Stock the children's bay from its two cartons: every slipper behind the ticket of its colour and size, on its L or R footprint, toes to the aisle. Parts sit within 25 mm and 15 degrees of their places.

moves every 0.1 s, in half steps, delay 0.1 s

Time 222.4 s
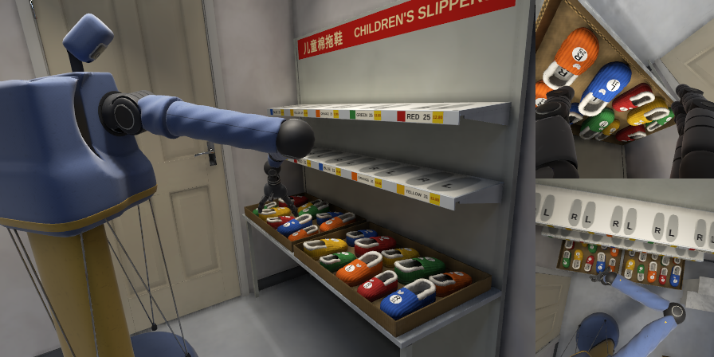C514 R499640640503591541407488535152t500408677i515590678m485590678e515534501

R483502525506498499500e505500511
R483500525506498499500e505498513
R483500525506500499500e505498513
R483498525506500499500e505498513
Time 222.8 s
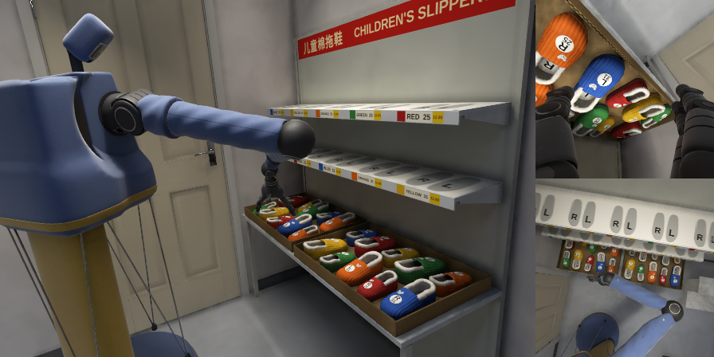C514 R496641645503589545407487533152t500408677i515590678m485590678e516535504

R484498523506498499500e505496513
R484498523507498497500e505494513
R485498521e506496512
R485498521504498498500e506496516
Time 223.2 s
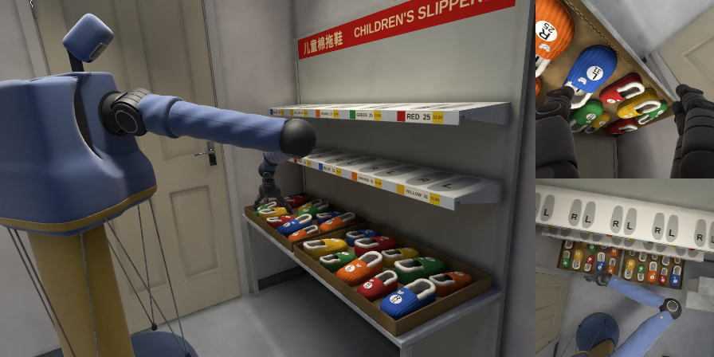C514 R493641651504587548406487532152t500408677i515590678m485590678e517535508

R485498521506498499500e504496515
R486496520506500499500e504496512
R486496520504500498500e505498513
R486494520505498496500e504496515
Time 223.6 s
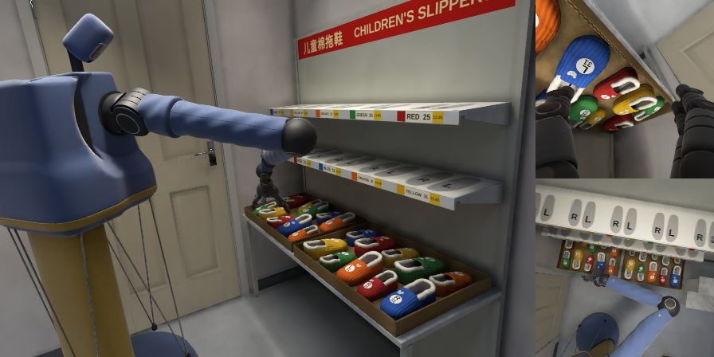C514 R491641656505586551406487531152t500408677i515590678m485590678e518534512

R488494518505498496500e504496512
R489494516e506492512
R489496516504500498500e505492518
R490494518504500498500e506490512
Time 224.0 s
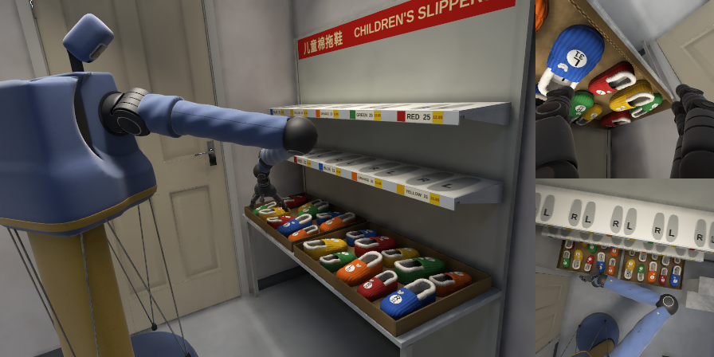C514 R488641660506584553405488530152t500408677i515590678m485590678e520533516

R491494516504498498500e504492512
R493494514504498498500e505490511
R494494513504500498500e504490512
R494494513503500495500e504494512
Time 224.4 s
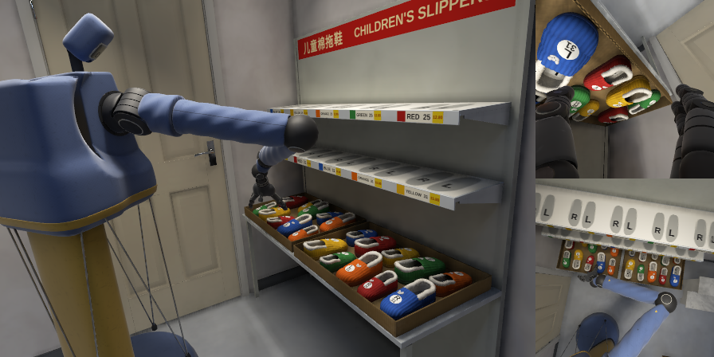C514 R487640663507583556405489529152t500408677i515590678m485590678e521531519

R494494513503500495500e505492511
R493494510e505490511
R496492509502500497500e505488511
R496492509e505488511
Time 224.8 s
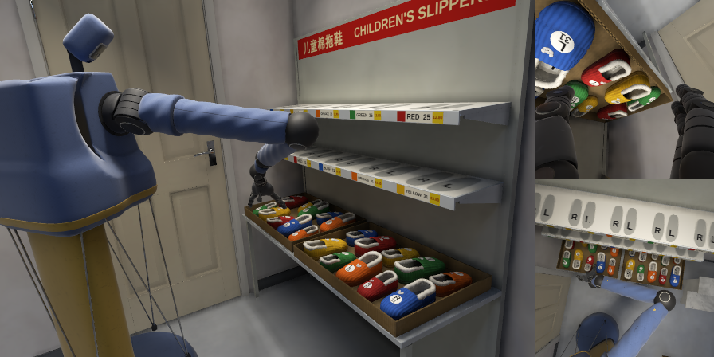C514 R486639666509581558405490529152t500408677i515590678m485590678e522529522

R495492511504500498500e504488508
R498492511504500498500e503488509
R499494509502500497500e503492509
R498492506502500497500e502488511
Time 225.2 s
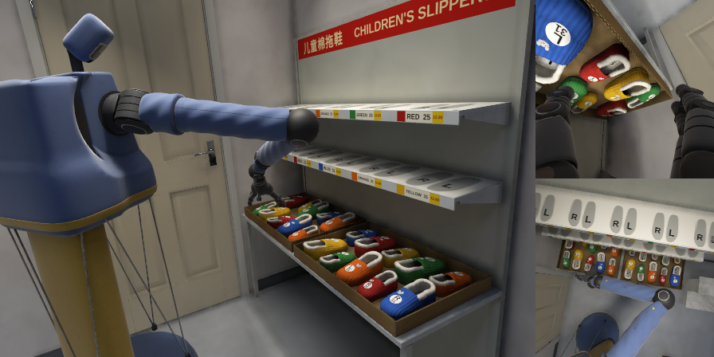C514 R486638668511580559404492528152t500408677i515590678m485590678e522527525

R498492506502500497500e503490507
R500492507502500497500e503490507
R498494506502500497500e504490505
R501492506502500497500e503488507
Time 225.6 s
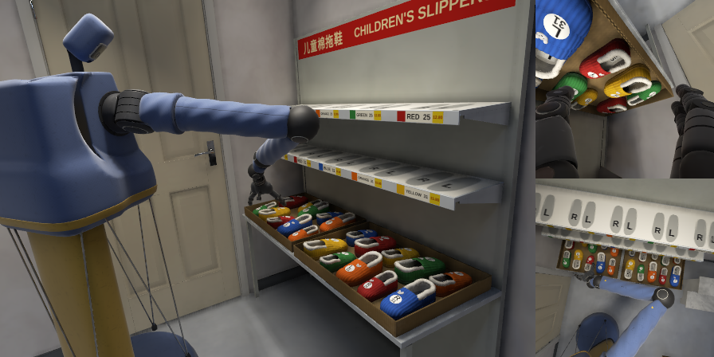C514 R486638670512579560404493528152t500408677i515590678m485590678e523525527

R501492503502500497500e503486507
R501492503e503486507
R502492504502500497500e501494503
R502492504e501494503
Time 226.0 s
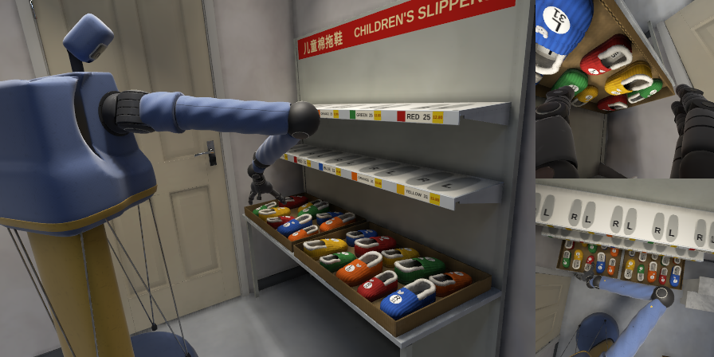C514 R487636671514578562404495528152t500408677i515590678m485590678e524522528

R501492503502500497500e501490506
R502492501e500488507
R502492501501502498500e501490506
R502494501501502498500e502490504
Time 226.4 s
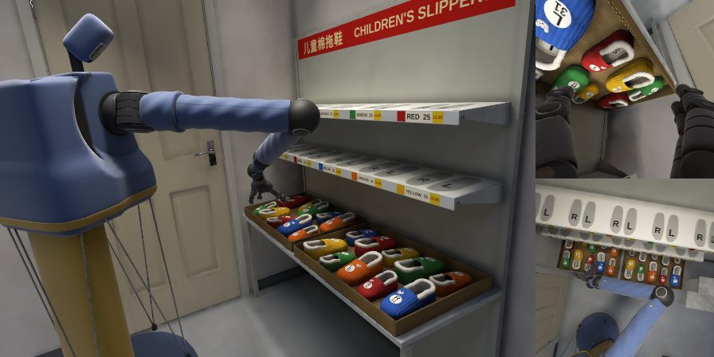C514 R488635672515576563404496528152t500408677i515590678m485590678e524520530

R502494501502500497500e501492503
R502494501e501492503
R502492501499500497500e501496503
R502492501499502497500e501494506
